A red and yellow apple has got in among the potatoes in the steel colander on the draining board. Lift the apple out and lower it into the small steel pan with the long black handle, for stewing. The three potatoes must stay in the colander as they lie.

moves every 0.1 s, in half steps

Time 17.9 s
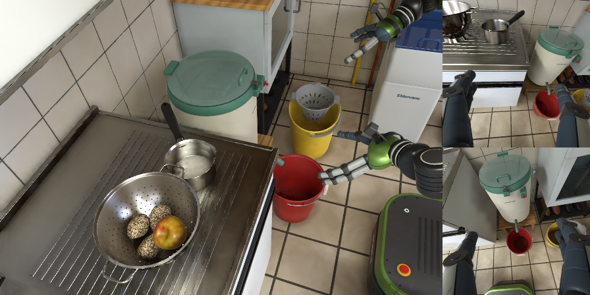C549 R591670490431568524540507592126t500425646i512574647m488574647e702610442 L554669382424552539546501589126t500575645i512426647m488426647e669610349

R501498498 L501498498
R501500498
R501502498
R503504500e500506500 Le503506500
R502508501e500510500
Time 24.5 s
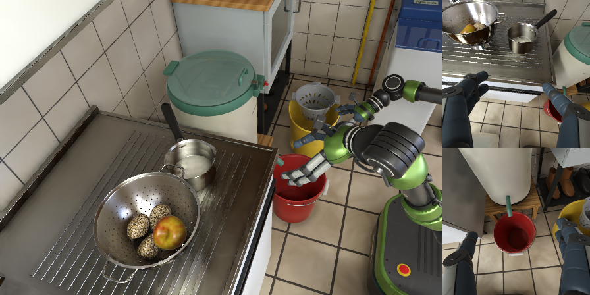C549 R591755490431569524540507592126t500425646i512574647m488574647e702695442 L528659373427566520531506595091t500554646i512446647m488446647e616689347

L376464453483476483500t500498499i500502499m500502499
L376470453485478484500t500498500i500501500m500501500
L375474452485478484500t500486500i500511500m500511500
L375480452482476484500t500499500i500502500m500502500
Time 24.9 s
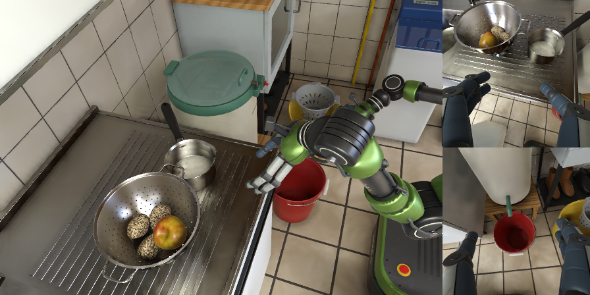C549 R591755490431569524540507592126t500425646i512574647m488574647e702695442 L507654364433574504520512597083t500550646i512449647m488449647e595678347

L374486453482476484500t500493500i500506500m500506500
L374492453482476484500t500507500i500497500m500497500
L374496453483478486500t500505500
L374502453483478486500
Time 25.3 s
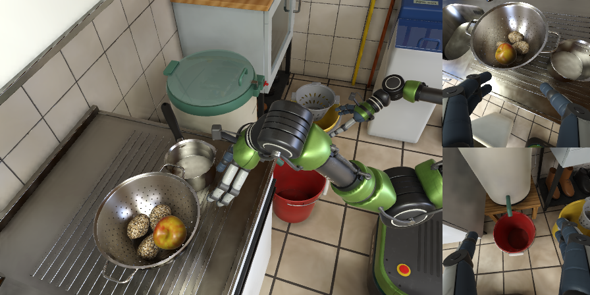C549 R591755490431569524540507592126t500425646i512574647m488574647e703695442 L483652355442581486507521597082t500550646i512451647m488451647e579663347

L376508453483478486500
L389512456485480487500
L405514462486484488500
L432514472491488492500
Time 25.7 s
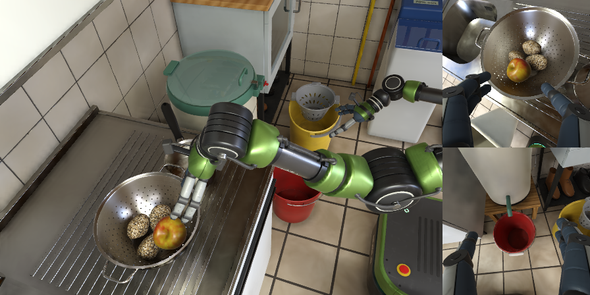C549 R591755490431569524540507592126t500425646i512574647m488574647e703695442 L466654348451584475499528596084t500551646i512450647m488450647e568647347

L453512480494492495500
L477508490
L490504496497498500500
hold
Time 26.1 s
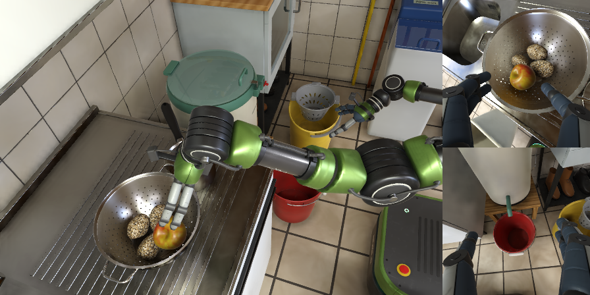C549 R591755490431568524540507592126t500425646i512574647m488574647e703695442 L460656345454584471496531595084t500551646i512450647m488450647e565640347

hold
hold
L503498500
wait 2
L506496500
hold
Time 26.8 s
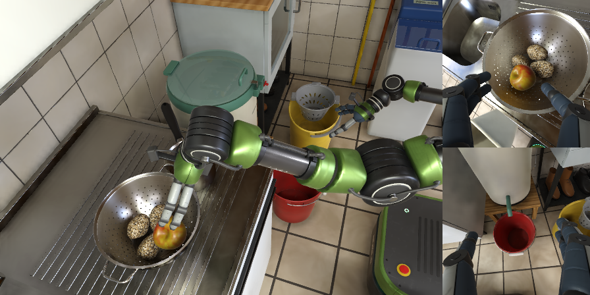C549 R591755490431569524540507592126t500425646i512574647m488574647e703695442 L460656345454584470496531595084t500551646i512450647m488450647e565640347

hold
hold
hold
L500508503503500497500
L498522506505500494500
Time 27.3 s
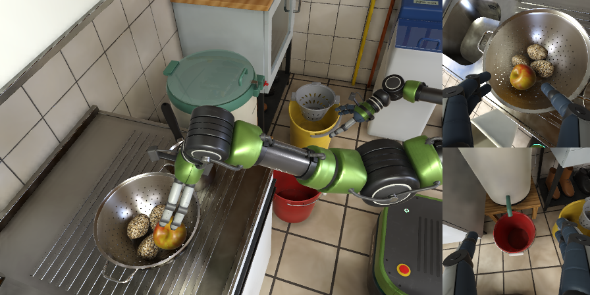C549 R591755490431568524540507592126t500425646i512574647m488574647e703695442 L460656346454584471496531595084t500551646i512450647m488450647e565640347

L490548505508502488500
L485570502512504484500
L484578497509504484500
L487574491508502488500
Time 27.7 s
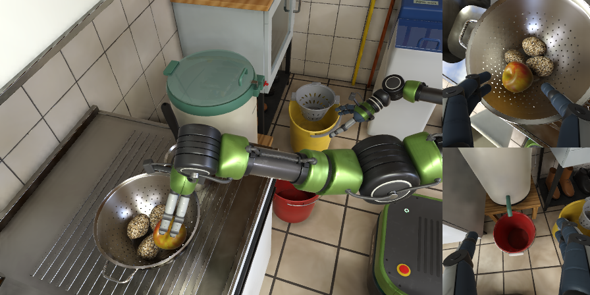C549 R591755490431568524540507592126t500425646i512574647m488574647e703695442 L458666346461589476500526596084t500551646i512450647m488450647e563635345

L491564489505500494500
L494552489
L497542492
L498530493
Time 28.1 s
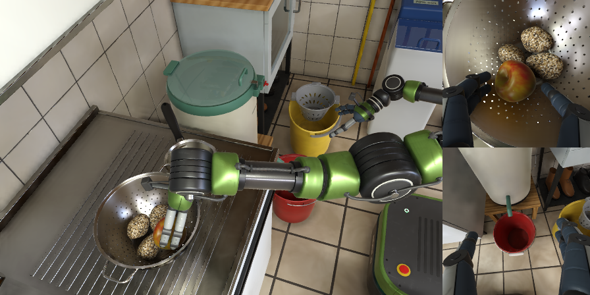C549 R591755490431568524540507592126t500425646i512574647m488574647e703695442 L456676344464591478501524597084t500551646i512450647m488450647e562632344

L500518494
hold
hold
hold
Lt500497500i500503500m500503500
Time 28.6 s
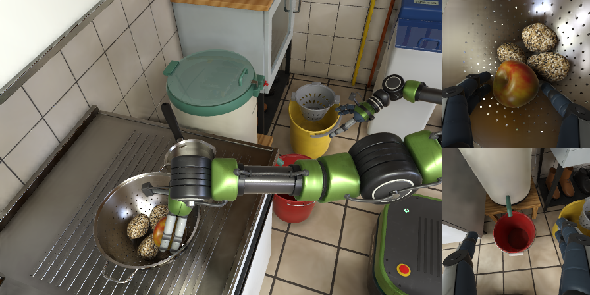C549 R591755490431568524540507592126t500425646i512574647m488574647e703695442 L455679343464590478501524597084t500551646i512450647m488450647e562632343

Lt500496500i500504500m500504500
Lt500496500
Lt500496500i500504500m500504500
Lt500496500i500504500m500504500
Lt500496500i500504500m500504500
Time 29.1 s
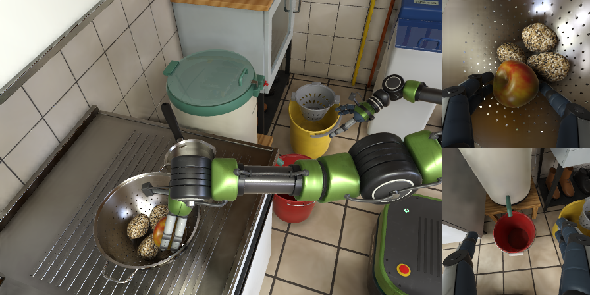C549 R591755490431569524540507592126t500425646i512574647m488574647e703695442 L455679343464590478501524597074t500546646i512455647m488455647e562632343

Lt500495500i500504500m500504500
Lt500495500i500504500m500504500
Lt500501500i500505500m500505500
Li500500499m500505500
